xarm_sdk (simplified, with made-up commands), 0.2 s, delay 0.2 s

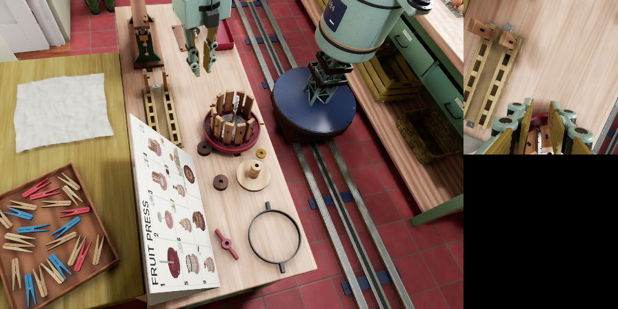R 749 314 192, -1 1 -100, -97 -25 1, 24. Camera 890 944 816, -21 -45 -87, -96 25 11
arm.set_servo_cartesian([749.2, 314.1, 192.0, 179.3, 0.6, -75.3])
arm.set_gripper_position(118)

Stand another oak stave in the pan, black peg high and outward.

arm.set_servo_cartesian([833.8, 253.4, 179.7, 180.1, -0.3, -83.8])
